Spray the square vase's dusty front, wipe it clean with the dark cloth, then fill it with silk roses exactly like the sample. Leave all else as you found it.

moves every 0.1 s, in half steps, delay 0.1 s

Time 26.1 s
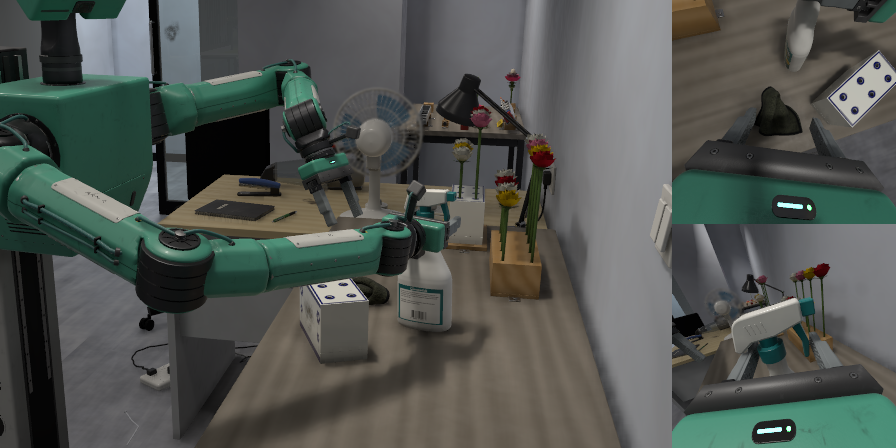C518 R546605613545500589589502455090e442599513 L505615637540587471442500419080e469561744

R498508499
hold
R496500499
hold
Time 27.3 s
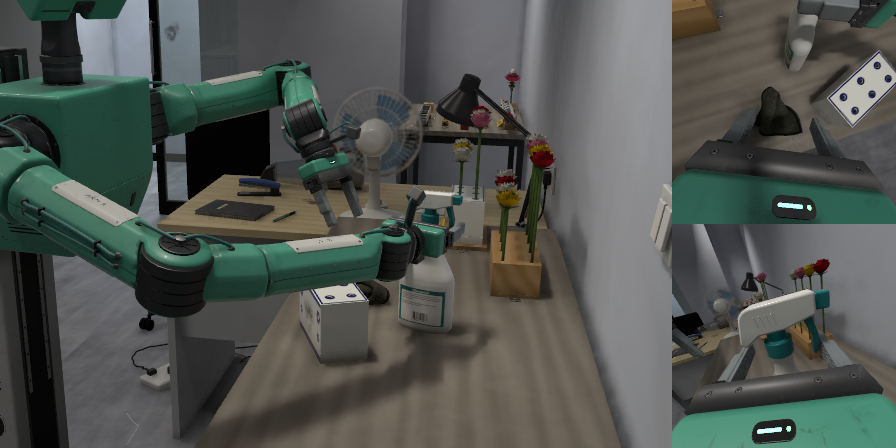C518 R546606613545500589589502455090e442600513 L505615637540587471442500419080e469561744

hold
hold
hold
hold
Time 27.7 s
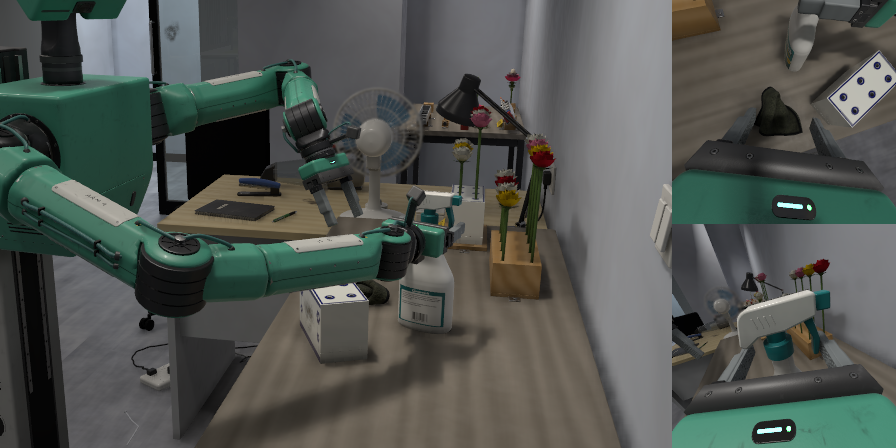C518 R546606613545500589589502455090e442600513 L505615637540587471442500419080e469561744

hold
R488498480
R476498457
R466498438
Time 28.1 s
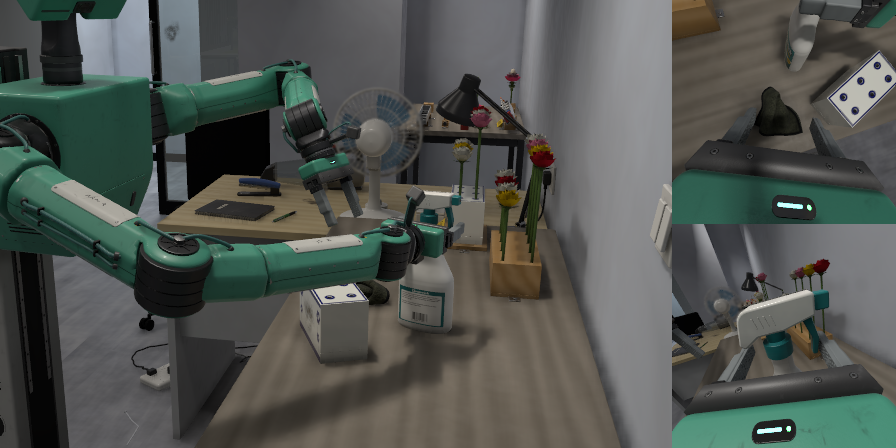C518 R545606610545500589589502455090e439600509 L505615637540587471442500419080e469561744

R461498428500498500520
R460498430494494501500
R462500437489488501500
R464504446480482502500e486448467
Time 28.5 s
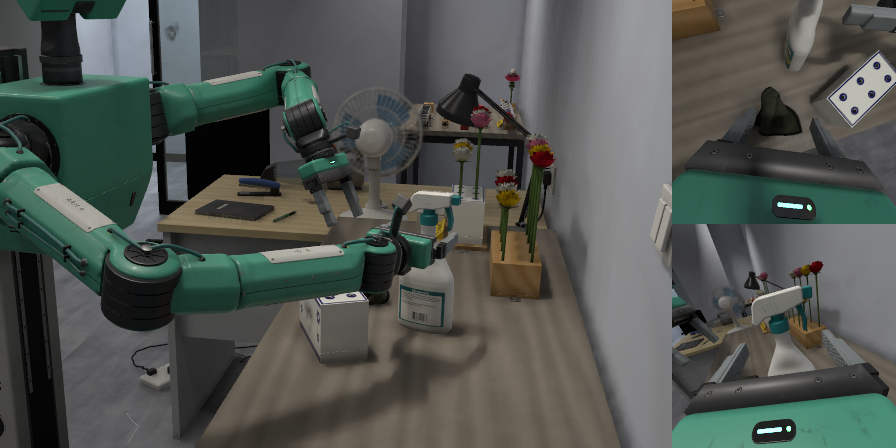C518 R537607595543503590590501457110e431597497 L505615636540587471442500419080e469561745

R466508453475478502500e501436480
R467506455472474503500
R465510455472474503500 L497500500500498500500
R463510456473476501500 L494512501500486503500
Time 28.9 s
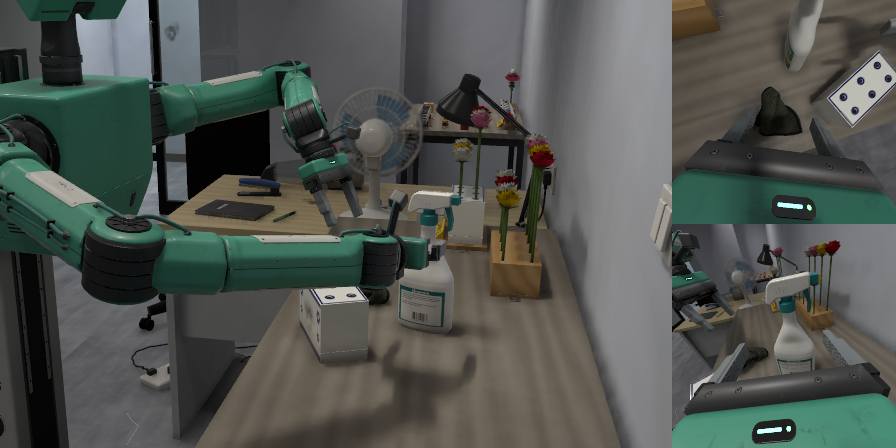C518 R529609583524524594597495476110e430584492 L505616637540587471442500418080e469561744

R462512458473476501500 L490528499503472505500
R461514457472474503500 L487534500504468508500
R461516457472474503500 L489534501504468508500
R459516458472476503500 L489534501504466508500
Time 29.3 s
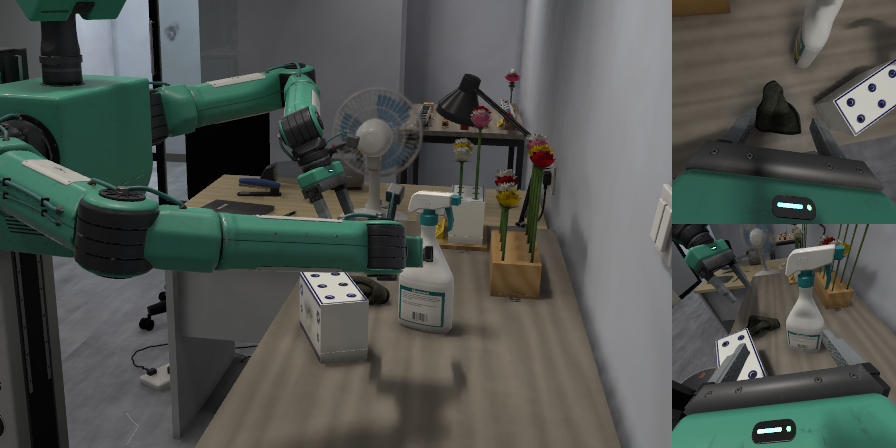C518 R521613574508541591600493494110e429575491 L503622636541589480459499409080e474563739

R458516460472476503500 L487532500504466508500
R459516458472474503500e506466508 L486532501504468508500e521506465
R459516458472474503500e506470508 L487534503504468508500
R461520462473476501500e506474508 L487534503504468508500
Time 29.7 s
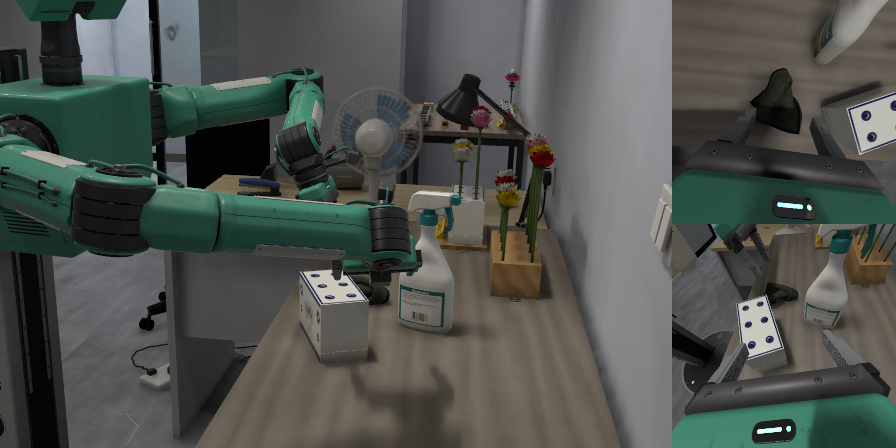C518 R513617565492560580599495514110e429568491 L501630637538592493484499401080e478564732

R463524469475476502500 L487530500504470508500
R477514484485486503500 L493516499501482506500
R491504495494496501500 L496504502
L496498502500500500500
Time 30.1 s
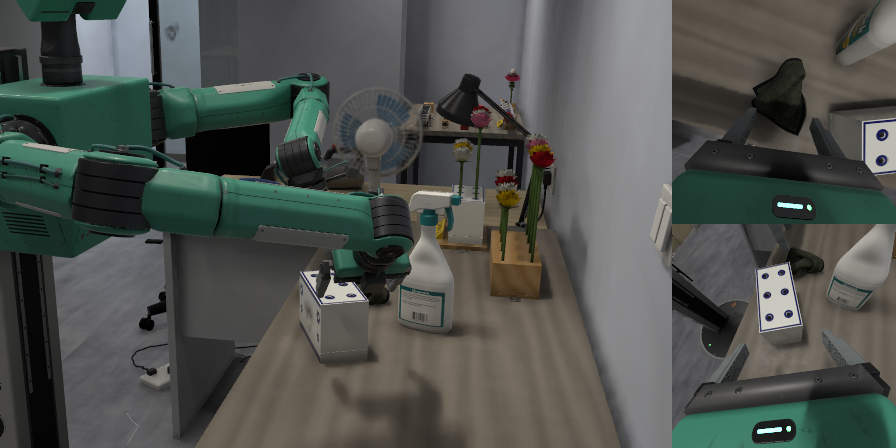C518 R507621559481571568596500527110e430565492 L499635637534594501502500400080e480567728

L497498500
hold
hold
R499498502
R499500504 L499500502
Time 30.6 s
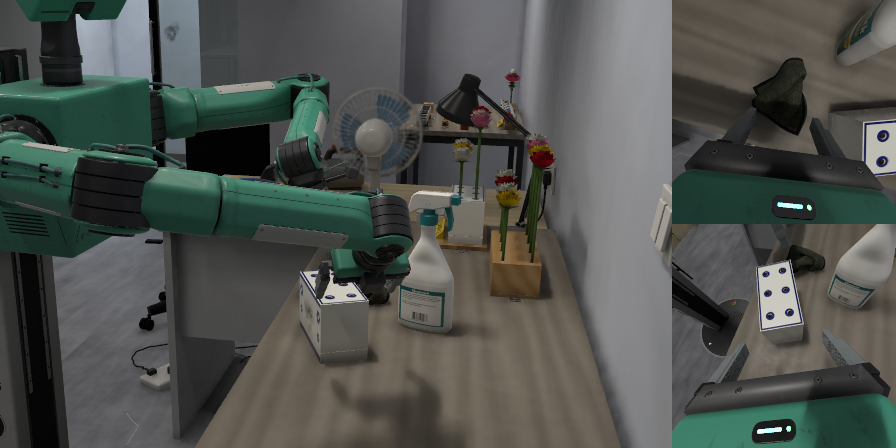C518 R507621559481571568596499527110e430565492 L499635637534594501502500400080e480567728

hold
hold
hold
L507522501
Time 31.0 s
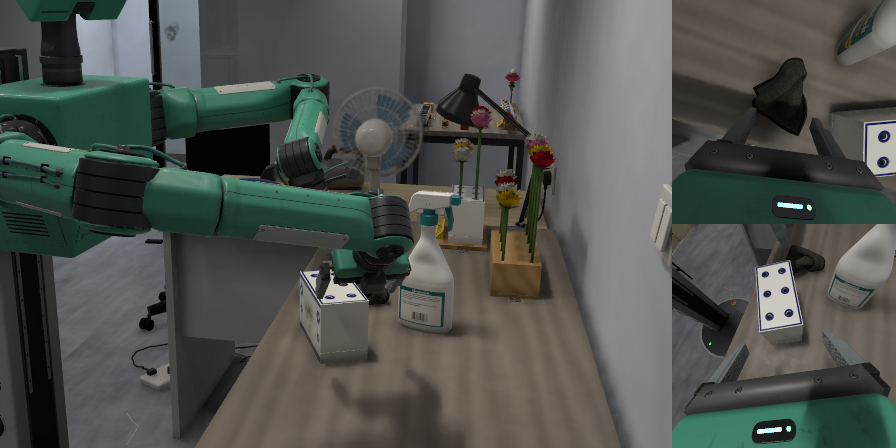C518 R507621559481571568596499527110e430565492 L499635637534594501502500400080e480567728

L516548500
L520556501
L519554503e505524491
L517550501
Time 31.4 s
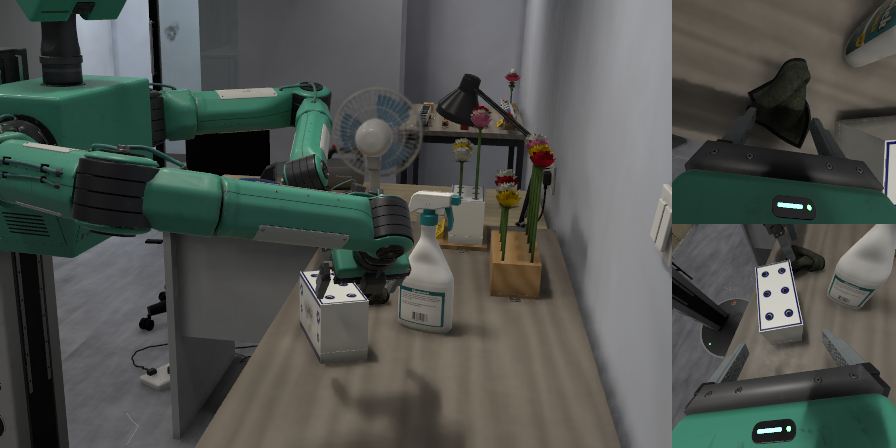C518 R507621559481571568596499527110e430565492 L504647637534594501502500400080e481573727

L516548500
L512538502
L507526501
L504512501
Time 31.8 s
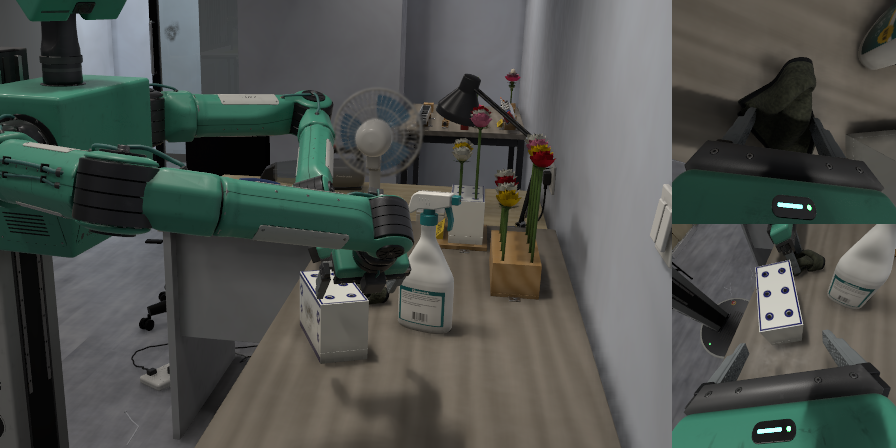C518 R507621559481571568596499527110e430565492 L507656637534594501502500400080e482577726

hold
L497498500
L497500500500500500490
L499500502500500500490
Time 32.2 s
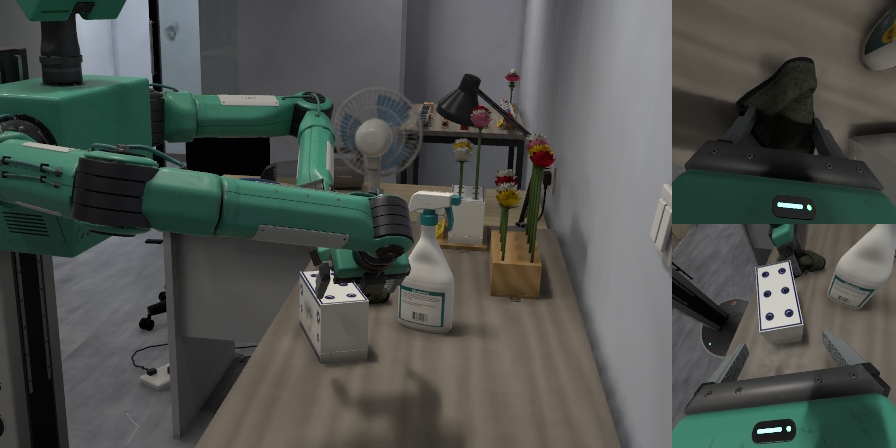C518 R507621559481571568596499527110e430565492 L507656637534594501502500400079e482578726

L499498502500500500490
L497498500500500500490
L497498500498500499490
L498498499498500499493
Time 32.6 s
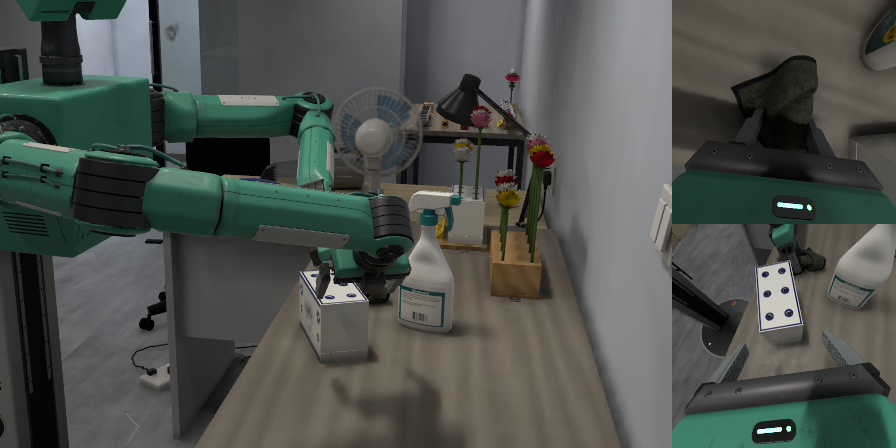C518 R507621559481571568596499527110e430565492 L507657637534594500502500400059e482578726

L500498500500500500500
hold
L497498500
L497498500500500500490
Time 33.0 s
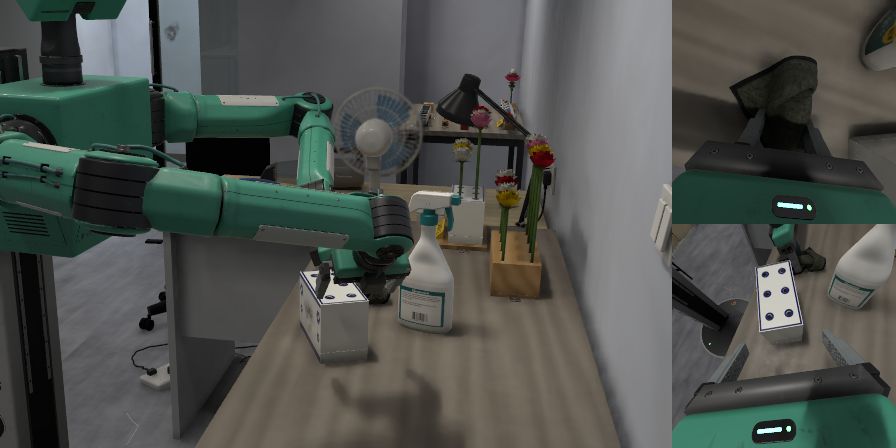C518 R507621559481571568596499527110e430565492 L507656637534594501502500400053e482578726

L499498502500500500490
L499498502500500500490
L497498500500500500490
L498498499500500500496
